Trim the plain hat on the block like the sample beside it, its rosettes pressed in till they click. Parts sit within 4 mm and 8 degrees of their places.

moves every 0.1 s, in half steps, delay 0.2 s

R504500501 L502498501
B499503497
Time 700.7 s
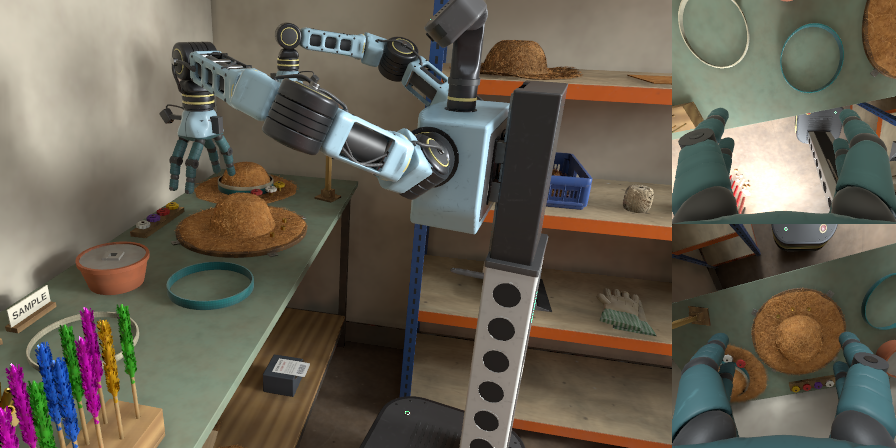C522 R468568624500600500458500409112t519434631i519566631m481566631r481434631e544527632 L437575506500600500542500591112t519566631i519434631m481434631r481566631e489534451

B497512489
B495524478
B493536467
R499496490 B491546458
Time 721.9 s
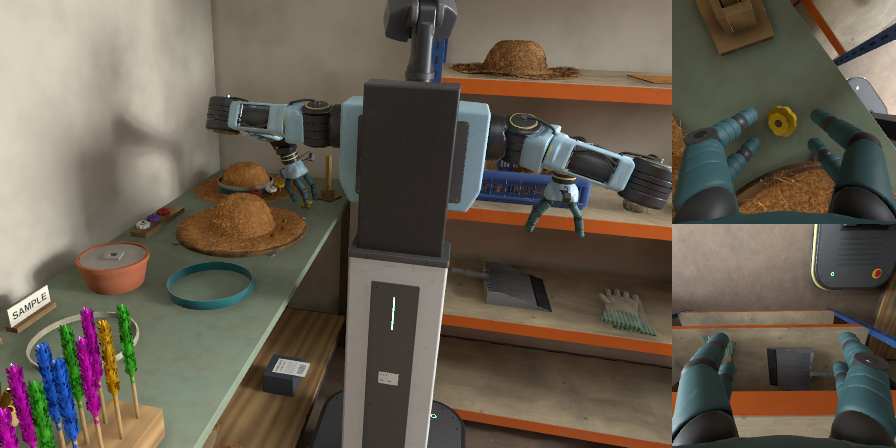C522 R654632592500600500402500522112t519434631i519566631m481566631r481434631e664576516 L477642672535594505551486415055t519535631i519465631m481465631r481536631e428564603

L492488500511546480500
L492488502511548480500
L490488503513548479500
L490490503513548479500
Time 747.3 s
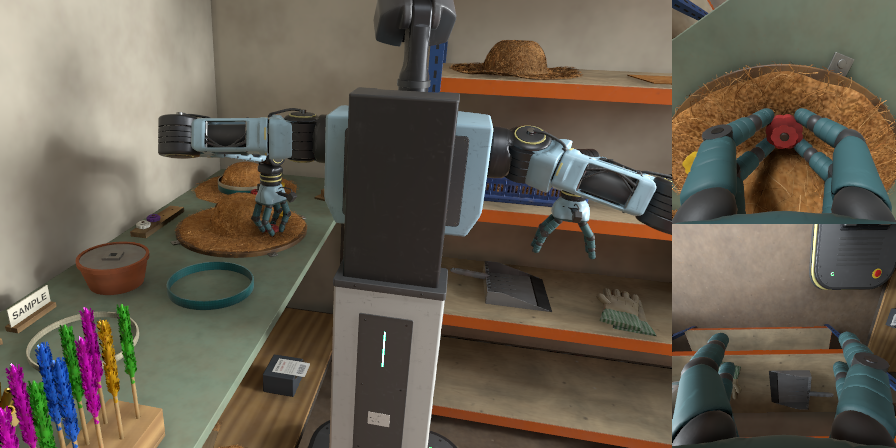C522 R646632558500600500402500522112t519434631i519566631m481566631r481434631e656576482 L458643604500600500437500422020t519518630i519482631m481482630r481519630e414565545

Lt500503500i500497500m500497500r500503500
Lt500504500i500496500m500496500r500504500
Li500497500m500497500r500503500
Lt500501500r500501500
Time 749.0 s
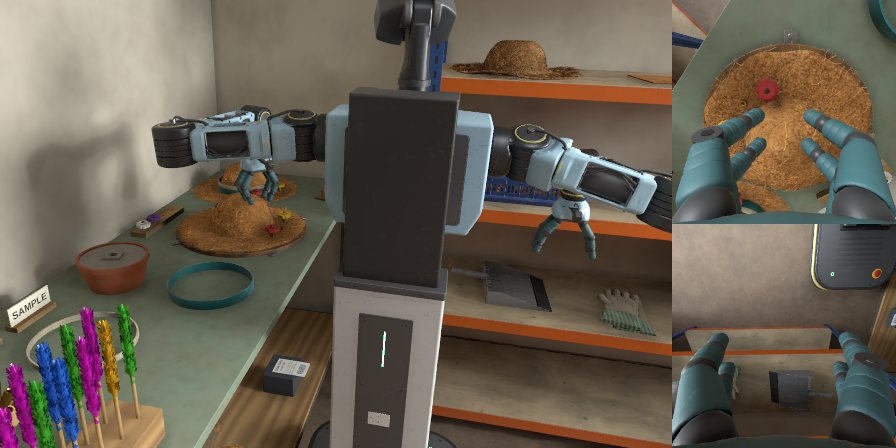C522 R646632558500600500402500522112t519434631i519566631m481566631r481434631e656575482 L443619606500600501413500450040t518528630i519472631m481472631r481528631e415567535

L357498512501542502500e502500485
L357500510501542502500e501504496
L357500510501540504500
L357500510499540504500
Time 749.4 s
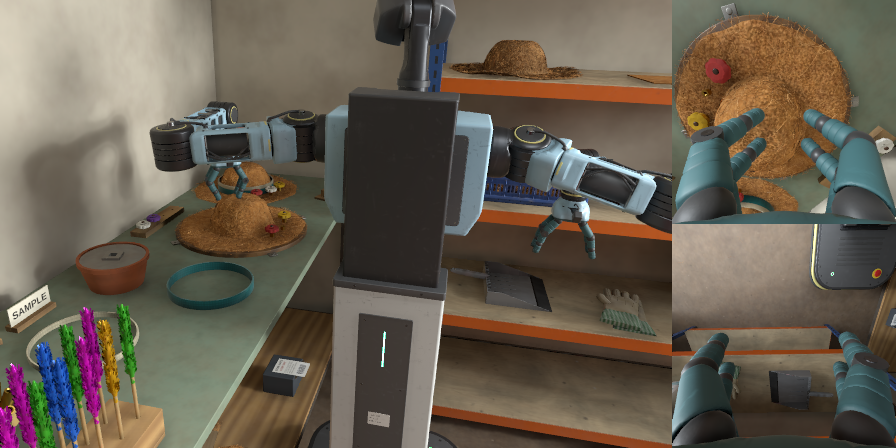C522 R646632558500600500402500522112t519434631i519566631m481566631r481434631e656576482 L421618608501600500404501472040t518528630i519472631m481472631r481528631e415567532

L357500512499540504500
L357498512499542502500
L357500512501542502500e496498549
L357502512501542504500
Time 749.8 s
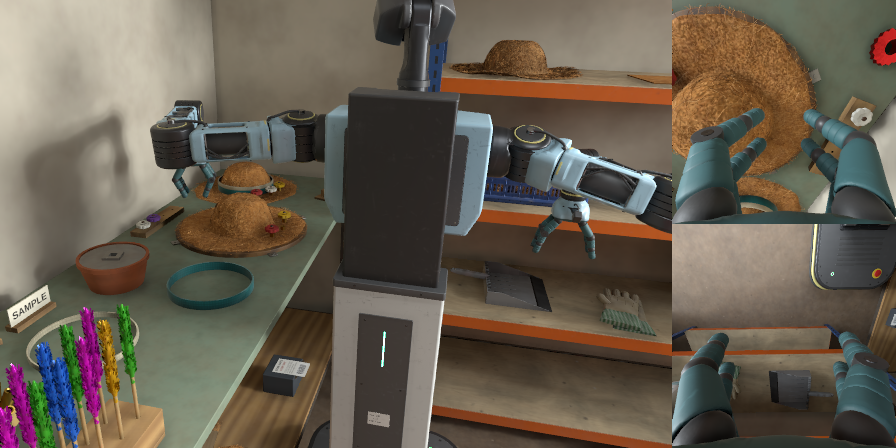C522 R646632558500600500402500522112t519434631i519566631m481566631r481434631e656576482 L398618610501600500400501494040t518528630i519472631m481472631r481528631e415566536

L361510511501542504500
L371534510501536504500
L386560510501528504500
L412578506
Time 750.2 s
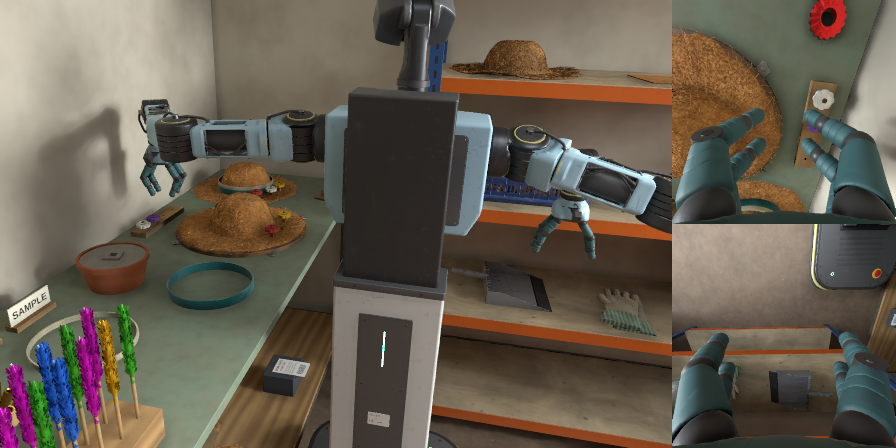C522 R646632558500600500402500522112t519434631i519566631m481566631r481434631e656576482 L376620612502600500401502517040t518528630i519472631m481472631r481528631e414565547

L434584503
L456572501
L471552500
L483528499
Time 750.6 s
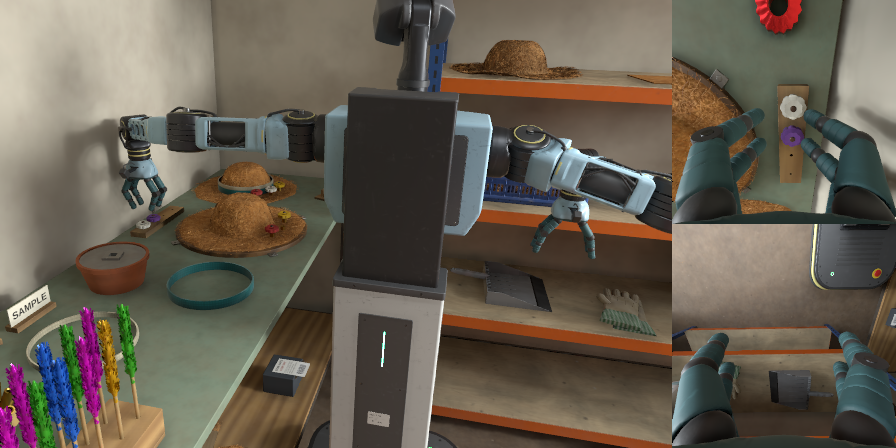C522 R646632558500600500402500522112t519434631i519566631m481566631r481434631e656576482 L364633614502600500403502524040t518528630i519472631m481472631r481528631e416565560

L491512498
hold
hold
hold
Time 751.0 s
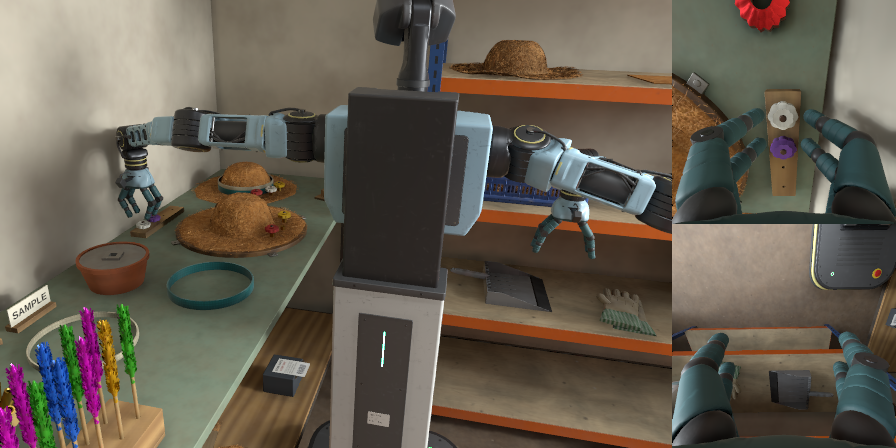C522 R646632558500600500402500522112t519434631i519566631m481566631r481434631e656576482 L362637614500600500403500523040t518528630i519472631m481472631r481528631e417565563

hold
hold
hold
L501498498
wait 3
L503510497
L505524494
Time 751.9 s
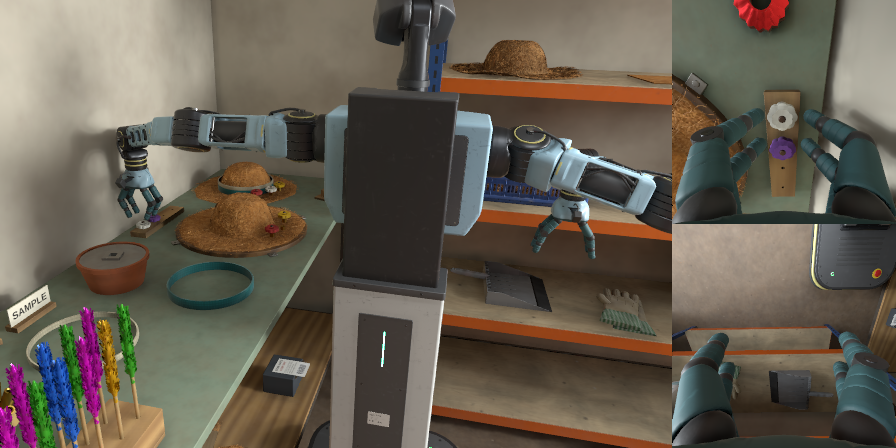C522 R646632558500600500402500522112t519434631i519566631m481566631r481434631e656576482 L362637614500600500403500523040t518528630i519472631m481472631r481528631e417565563

L505534494498498501500
L503536495
L501532498t500497500i500506499m500505499r500495499
L502526499t500498500i500502500m500502500r500498500
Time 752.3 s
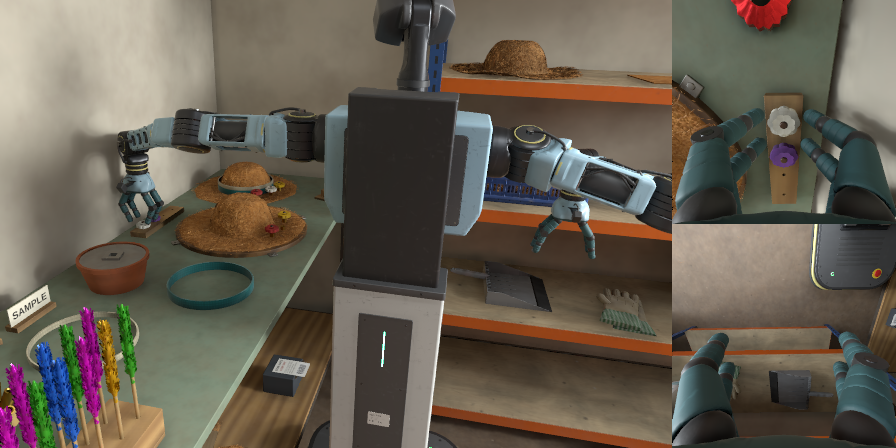C522 R646632558500600500402500522112t519434631i519566631m481566631r481434631e656576482 L363641613500600500403500523040t518528630i519472631m481472631r481528631e418566564

L499516498t500498500i500505499m500505500r500496500
Lt500501501i500500501m500499501r500501501
L499502498t500500501m500499501r500501501
Lt500496500i500504500m500504500r500496500
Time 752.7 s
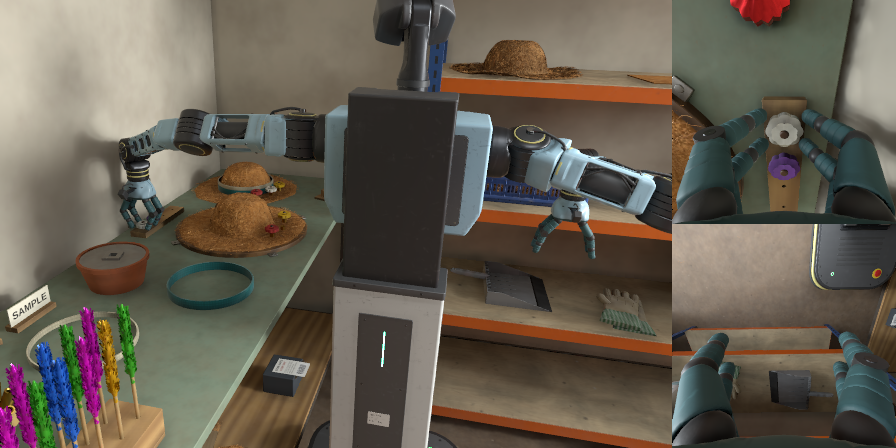C522 R646632558500600500402500522112t519434631i519566631m481566631r481434631e656576482 L363645613500600499403500522034t518526631i519476631m481476631r481525630e419567567

Li500505500m500505500
L501498498t500495500i500505500r500495500
Lt500499500i500502500m500502500r500499500
Lt500497500i500505499m500505499r500495499
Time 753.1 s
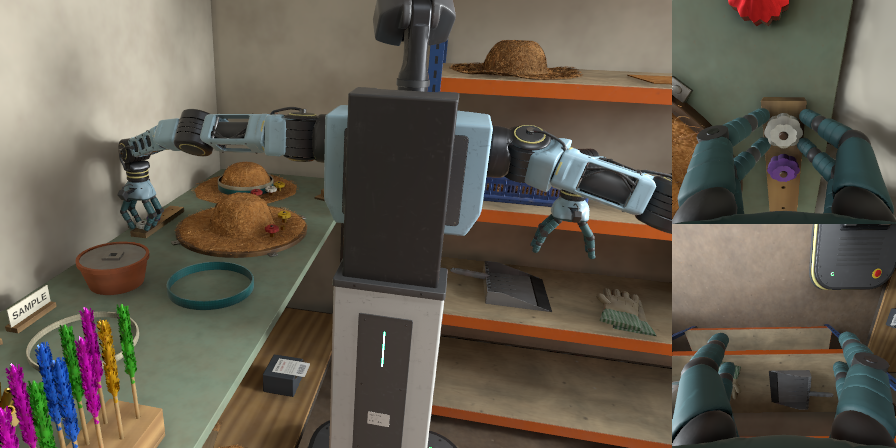C522 R646632558500600500402500522112t519434631i519566631m481566631r481434631e656576482 L363645613500600500403500522028t518523631i519479631m481479631r481522631e419567567

Lt500499500i500503500m500503500r500498500
Lt500497499i500505499m500505499r500495499
hold
L501496498
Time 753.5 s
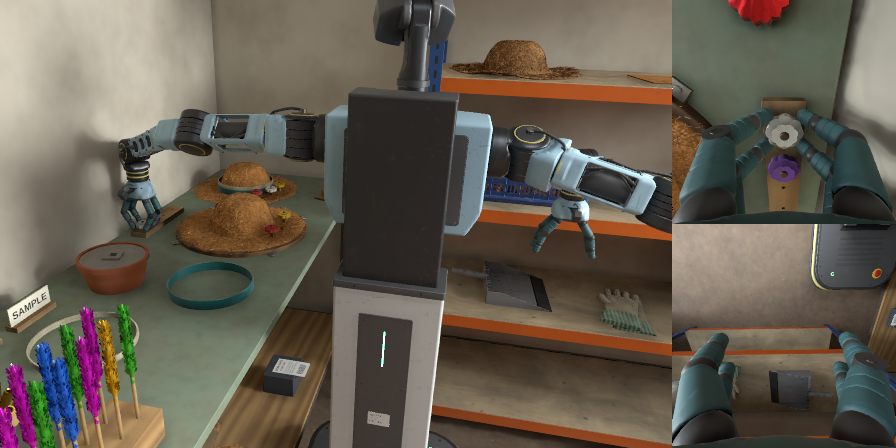C522 R646632558500600500402500522112t519434631i519566631m481566631r481434631e656576482 L363645613500600500403500522024t518521631i519481631m481481631r481520631e419567567

L502488499
L502478499
L502464499
L501456498
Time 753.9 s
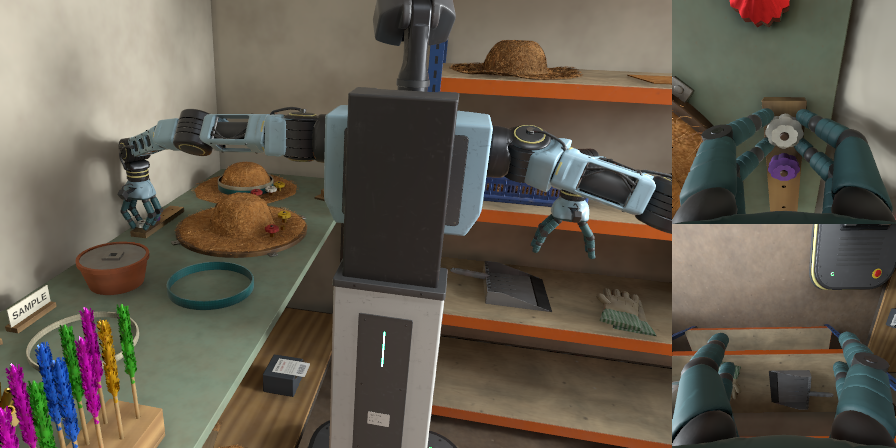C522 R646632558500600500402500522112t519434631i519566631m481566631r481434631e656576482 L363644613500600499403500522022t518520630i519482631m481481631r481519631e418566566

L501456498
L501464498
Li500503499
L502488499
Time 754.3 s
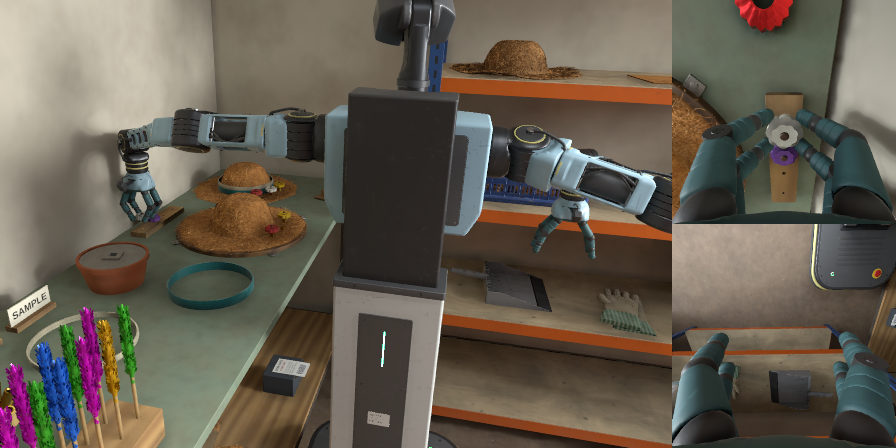C522 R646632558500600500402500522112t519434631i519566631m481566631r481434631e656576482 L363637613500600500403500522022t518520630i519482631m481482631r481519631e417565562

hold
hold
hold
L504482499500494500500
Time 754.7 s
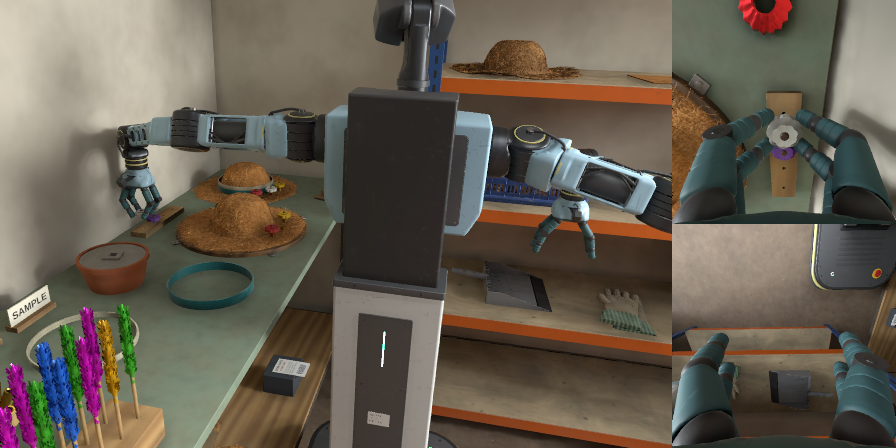C522 R646632558500600500402500522112t519434631i519566631m481566631r481434631e656576482 L363636613500600500403500522022t518520630i519482631m481482631r481519631e417565562

L506464498500486500500
L514438498502472499500
L523422499502462499500
L537418499500454500500
L554428498500452500500
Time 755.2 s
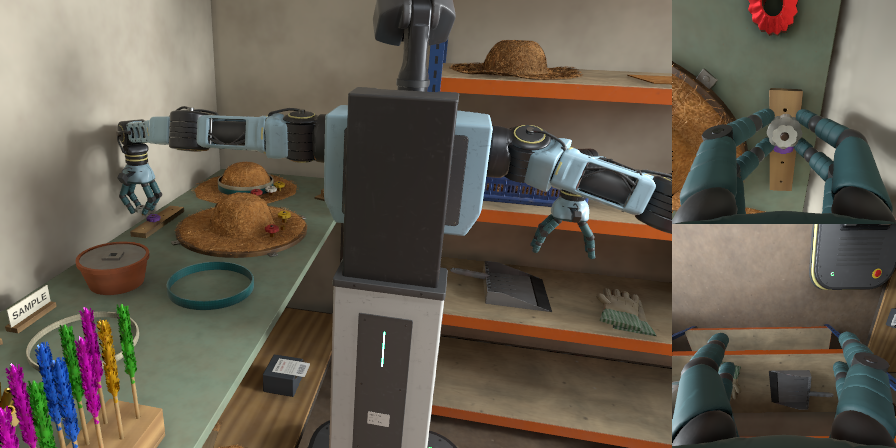C522 R646632558500600500402500522112t519434631i519566631m481566631r481434631e656576482 L364630613500600500401500513021t518520630i519483631m481482631r481519630e416564557

L573446501500450500500
L590464502500450500500e497510440
L606480504500450500500
L614490505500450500500
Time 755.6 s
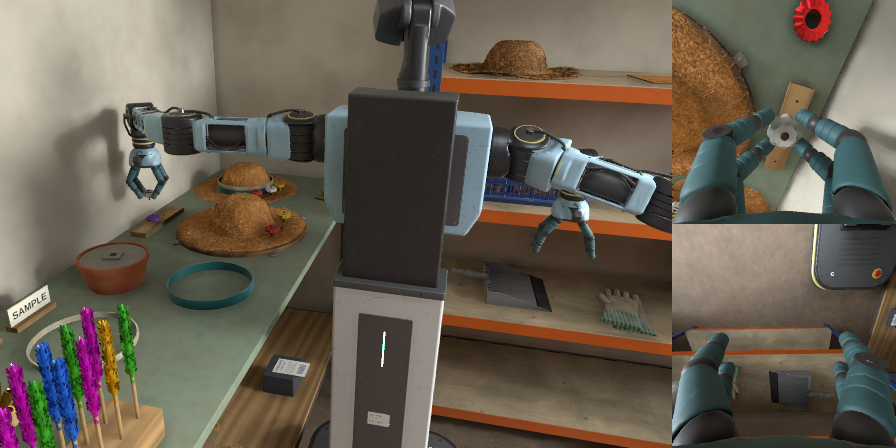C522 R646632558500600500402500522112t519434631i519566631m481566631r481434631e656576482 L373620614500600500401500487021t518520630i519483630m481482631r481519630e414564548

L621498505499450498500
L623500505501450498500
L623500505501450496500
L623500505501450496500
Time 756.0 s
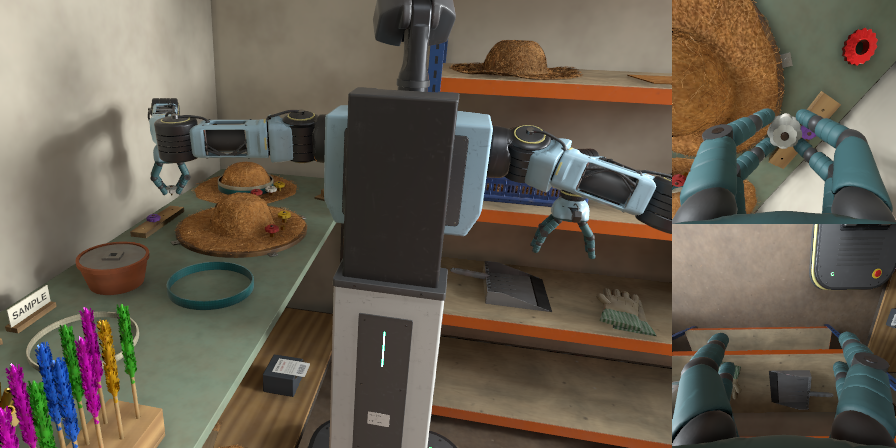C522 R646632558500600500402500522112t519434631i519566631m481566631r481434631e656576482 L390618615498600500408499460021t518520630i519483630m481482631r481518630e414565541

L623500505501448496500e501504496
L623500505501448498500e501508502
L623500505501450498500
L622502503499450496500
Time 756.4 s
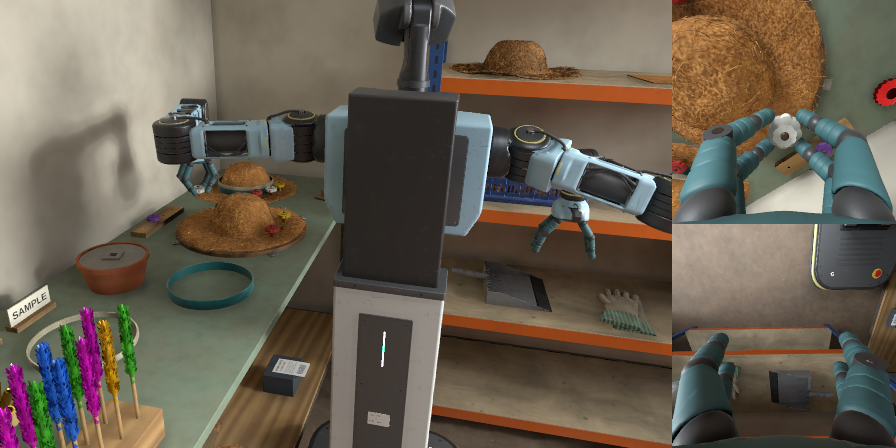C522 R646632558500600500402500522112t519434631i519566631m481566631r481434631e656576482 L409618616499600501423499436021t518520630i519483630m481483631r481518630e414566539

L623502505499450496500
L623502505499450496500
L623502505501450498500
L620504503501450498500m500502499
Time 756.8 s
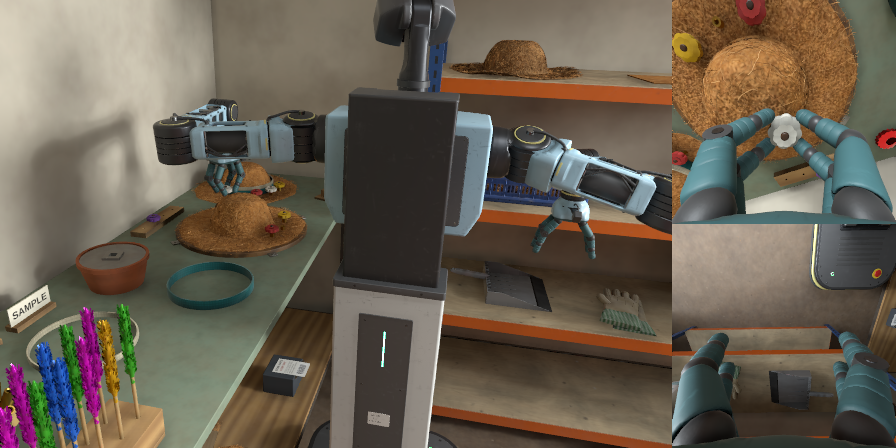C522 R646632558500600500402500522112t519434631i519566631m481566631r481434631e656576482 L429618617499600501444500417021t518520630i519483630m481483631r481518630e414565542

L616516503501452498500
L607530503499456496500
L595550503499468496500
L582564500
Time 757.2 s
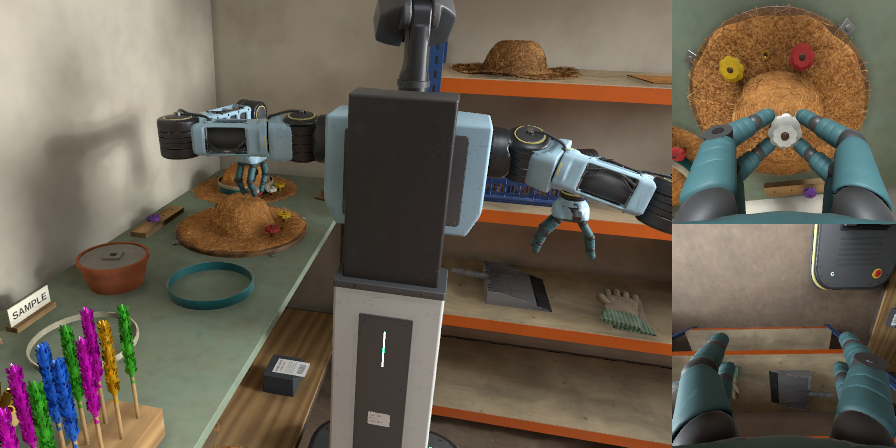C522 R646632558500600500402500522112t519434631i519566631m481566631r481434631e656576482 L447619617499600501469501405021t518520630i519483630m481483630r481518630e415564549

L560564498
L539552499
L522532497
hold
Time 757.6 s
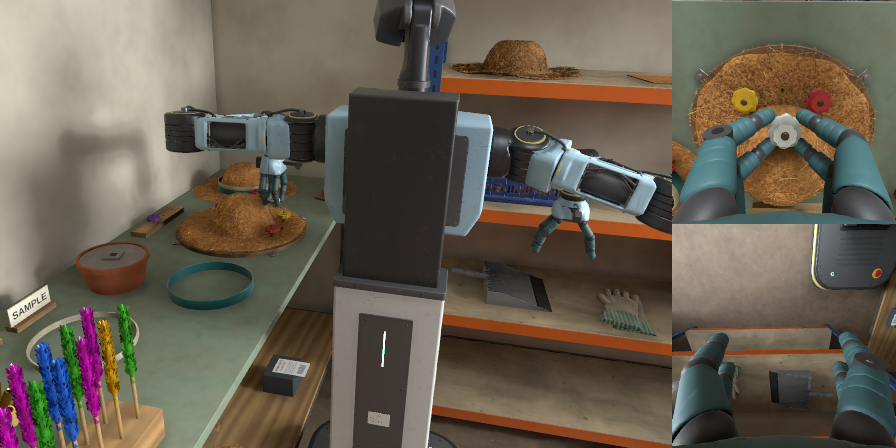C522 R646632558500600500402500522112t519434631i519566631m481566631r481434631e656576482 L460628618499600500479500402021t518520630i519483630m481483630r481518630e416564557

hold
hold
L499500498
hold
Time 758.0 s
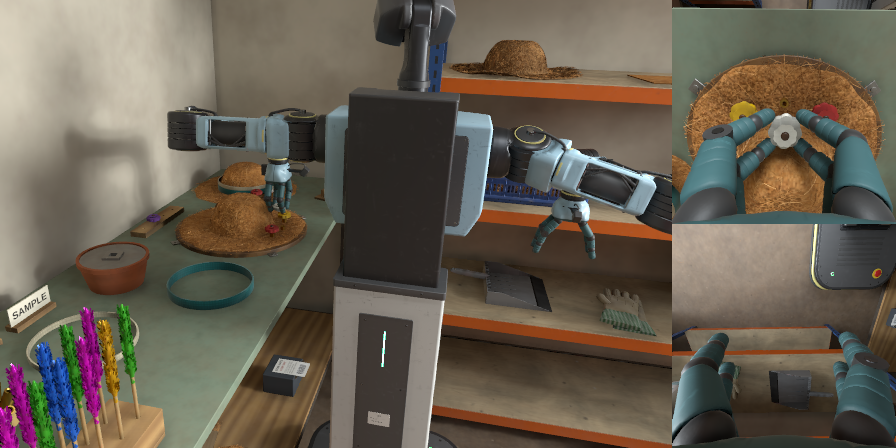C522 R646632558500600500402500522112t519434631i519566631m481566631r481434631e656576482 L462631618500600500479500402021t518520630i519483630m481483630r481518630e416564558

Lm500501500
hold
L498500499
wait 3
L508514498
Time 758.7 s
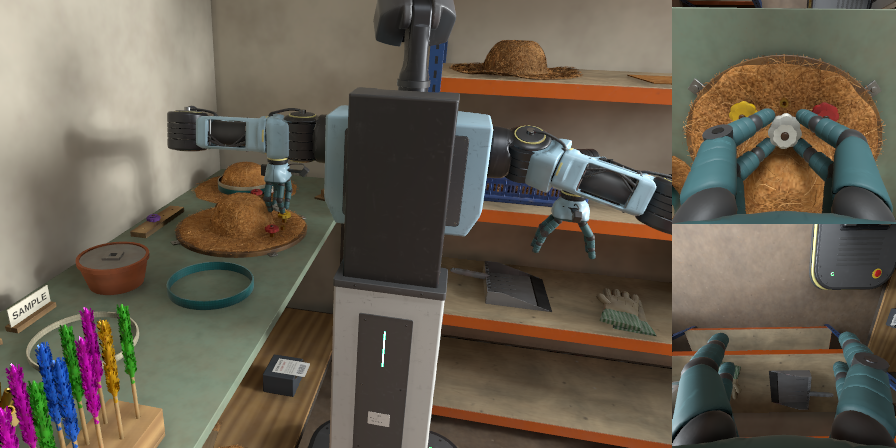C522 R646632558500600500402500522112t519434631i519566631m481566631r481434631e656576482 L461631618500600500479500402021t518520630i519483630m481483630r481518630e416564557

L515528495
L518538497
L514540498
L508534498
L503528497500500500500
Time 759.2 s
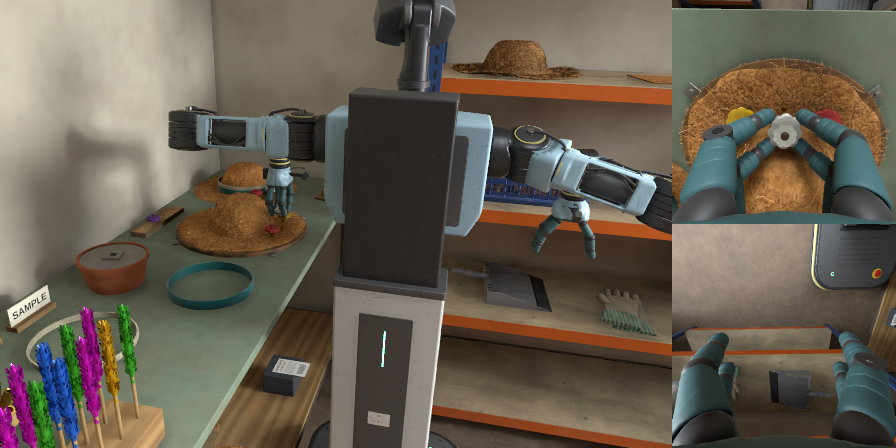C522 R646632558500600500402500522112t519434631i519566631m481566631r481434631e656576482 L463636618500600500479500402021t518520630i519483630m481483630r481518630e416564560

L501520498
L501516498
L499514498
L499514498t500499500
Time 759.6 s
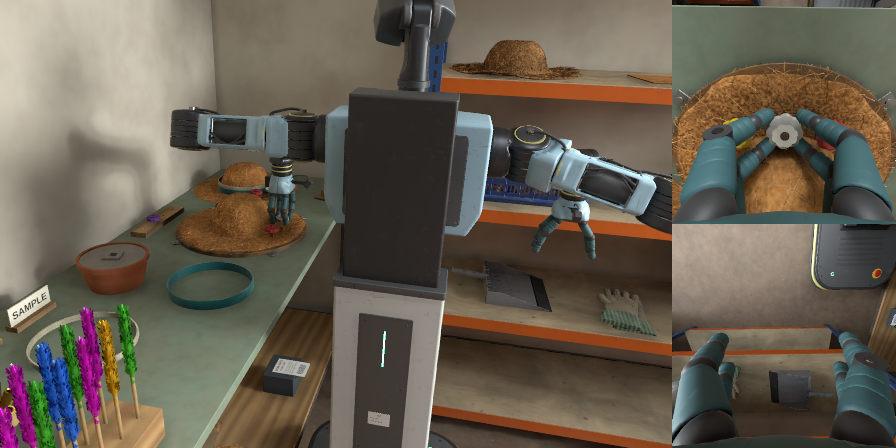C522 R646632558500600500402500522112t519434631i519566631m481566631r481434631e656576482 L464640618500600500479500402022t518520630i519482631m481482631r481519630e417564561

L499512498
hold
hold
hold
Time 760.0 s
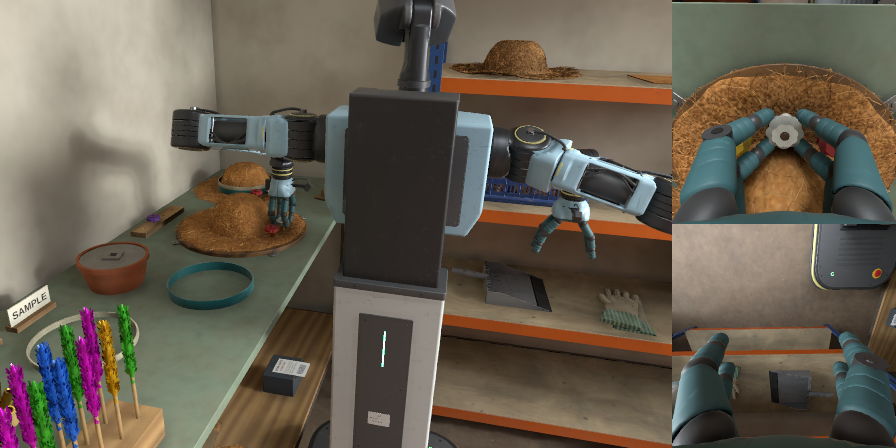C522 R646632558500600500402500522112t519434631i519566631m481566631r481434631e656576482 L464642618500600500479500402022t518520630i519482631m481482631r481519630e417565562

Lt500499500i500501500m500501500r500498500
Lt500501500i500501500m500501500r500499500
Lt500502500i500498500m500498500r500502500
Lt500503500i500497500m500497500r500503500
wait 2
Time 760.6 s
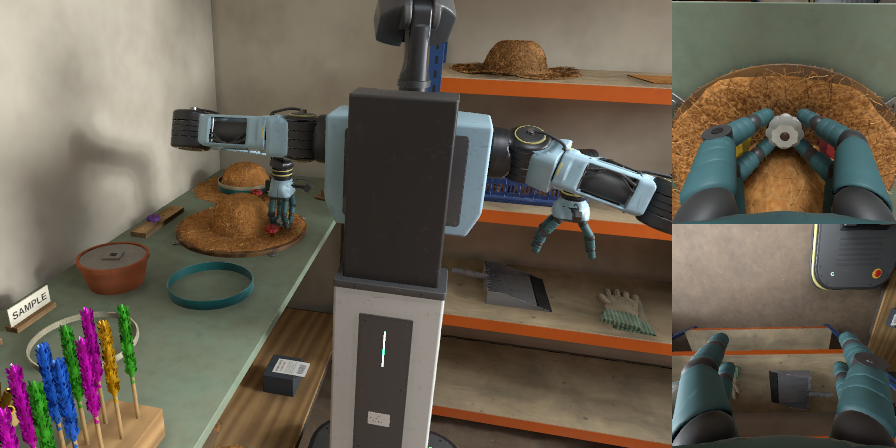C522 R646632558500600500402500522112t519434631i519566631m481566631r481434631e656576482 L464643618500600500479500402024t518522631i519481631m481482631r481520631e417565562

L499492498t500499500i500498500m500497500r500501500
L499478498t500500501i500498500r500501500
L505466496i500498500m500497500r500502500
L513460496t500501500i500498500
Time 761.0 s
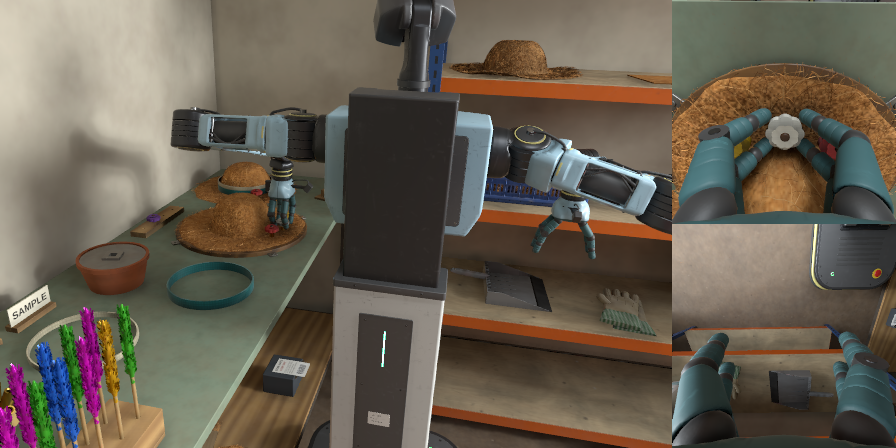C522 R646632558500600500402500522112t519434631i519566631m481566631r481434631e656576482 L464642618500600500479500402028t518523631i519479631m481479631r481522631e417564562

L521466494t500490500i500510500m500510500r500490500
L525480492t500496499i500505499m500505499r500495499
L523490493t500496500i500504500m500503500r500497500
Lt500495500i500505500m500504500r500496500
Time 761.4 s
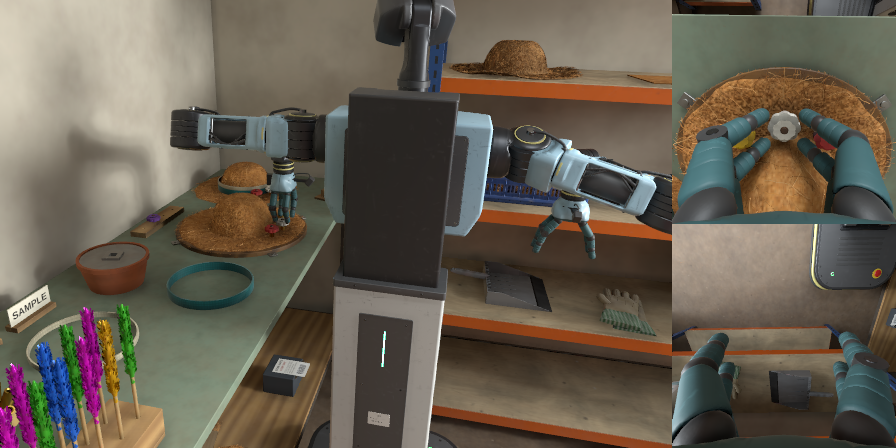C522 R646632558500600500402500522112t519434631i519566631m481566631r481434631e656576482 L466637617500600500479500402023t518519631i519480631m481480631r481520631e417564561

L507504496t500496501i500504501
L501516498t500495500
L499526498t500499500i500501500m500501500r500499500
L499530498t500496498i500505498m500505498r500495498
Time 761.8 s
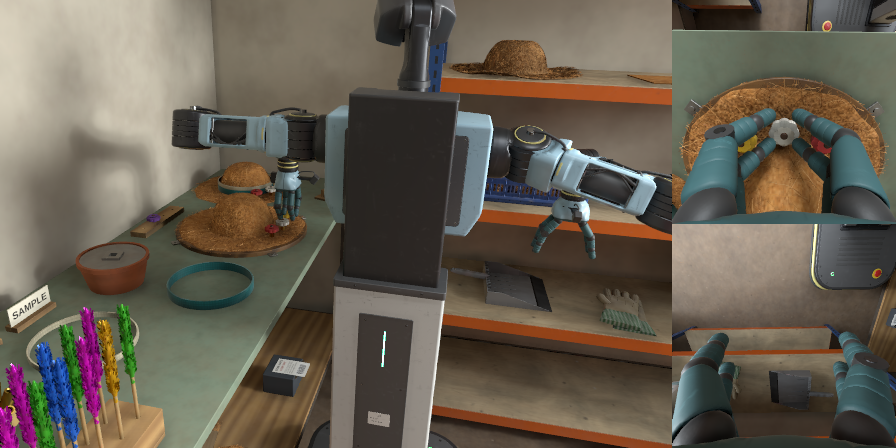C522 R646632558500600500402500522112t519434631i519566631m481566631r481434631e656576482 L469636616500600500479500402013t518514631i519485631m481485631r481515631e417564563

L499530498t500499500i500501500m500502500r500498500
L499534498t500497499i500505498m500504499r500496499
L498536499i500504499r500496499
L498536499t500498499
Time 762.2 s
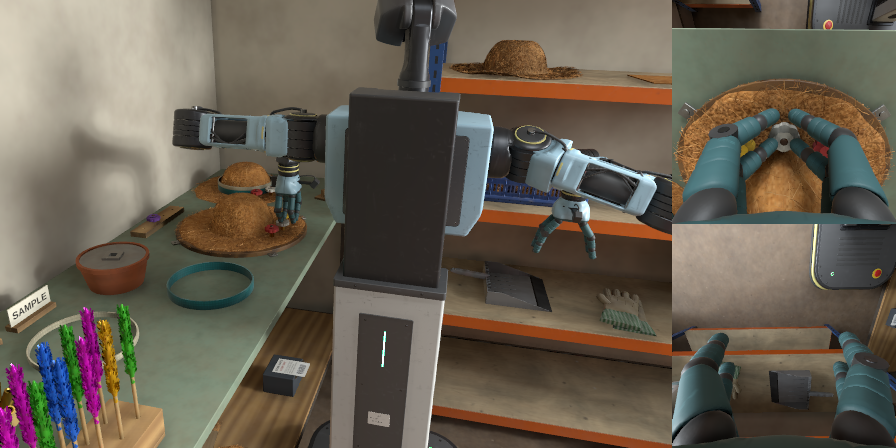C522 R647632557500600500402500522112t519434631i519566631m481566631r481434631e656576482 L469639616499600501479501402007t518512631i519488631m481485630r481514630e417564564

L498526499i500502500
L498508499t500502501i500498501m500503501r500498502
L497492511t500504501i500495501m500501501r500500502
L498476534t500505501i500494501m500501501
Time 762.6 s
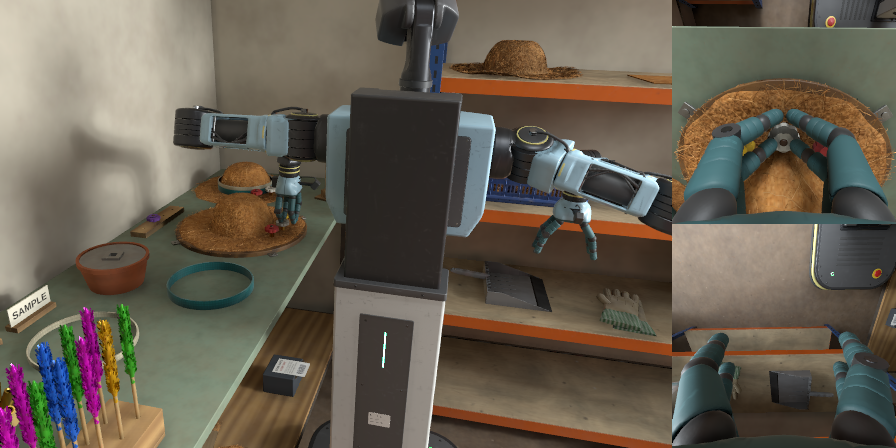C522 R647632557500600500402500522112t519434631i519566631m481566631r481434631e656576482 L469639616498600502479501402002t518510630i519492630m481485629r481514629e417564564

L498470561t500501500i500498501m500500501r500500501
L499474580t500496499i500505499m500502499r500497499e519494555
L500494575m500502499e521494556
L497514553e517496543
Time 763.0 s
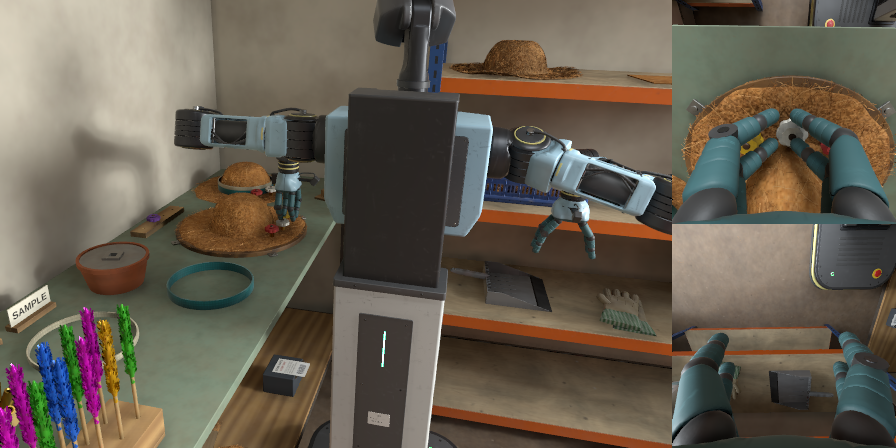C522 R646632558500600500402500522112t519434631i519566631m481566631r481434631e656576482 L468637622500600500479500402010t518514631i519487631m481486631r481515631e419564568

L498528528t500501500i500499500m500500501r500499500e511498528
L497532511t500503501i500495501m500500501r500500501
L498532501
L498534499m500500501r500500501
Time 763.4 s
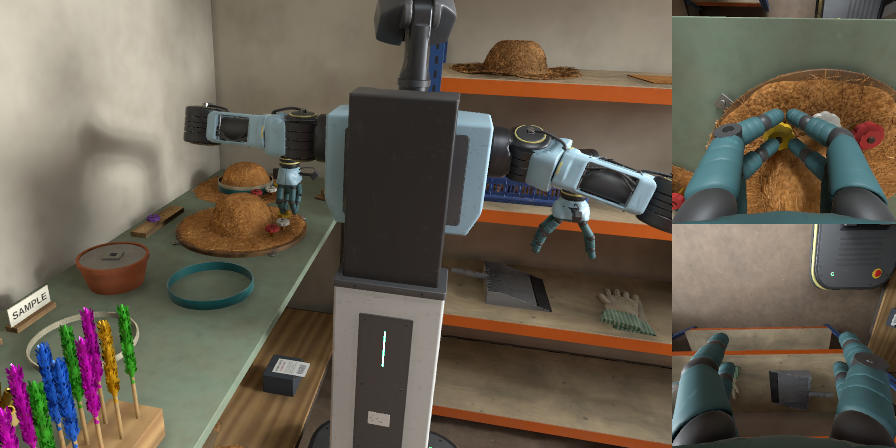C522 R646632558500600500402500522112t519434631i519566631m481566631r481434631e656576482 L468639631500600500479500402002t518510630i519492630m481487630r481512630e422564574

L498536499m500500502
Lm500500502r500500502
L496526499t500502500i500498500m500497502r500502502
L496508499m500497503r500502503
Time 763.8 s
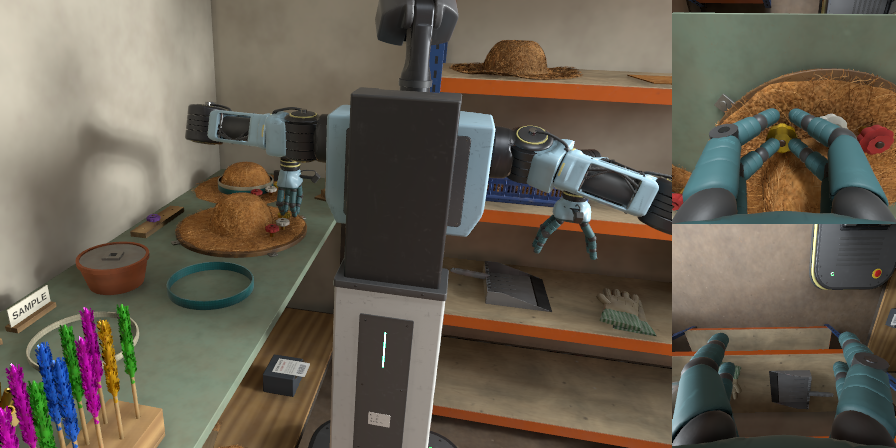C522 R647632557500600500402500522112t519434631i519566631m481566631r481434631e656576482 L468639631498600502479501402009t518512631i519487631m481488629r481513630e422564575

L493490485m500496503
L488476460r500503503
L482470426t500498499i500503499m500501500r500499500
L478476392t500496499i500505499m500506498r500495498
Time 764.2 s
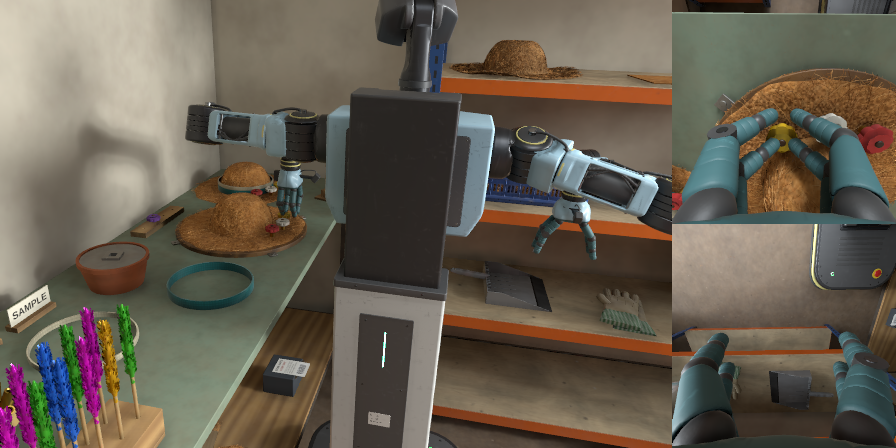C522 R646632558500600500402500522112t519434631i519566631m481566631r481434631e656576482 L468639631499600501479500402012t518514631i519486631m481486631r481514631e421564572

L475486376i500505499m500508497r500494497
L475496376i500504499r500496498
L479506398t500501501i500498501m500499500r500501500
L487520429t500502501
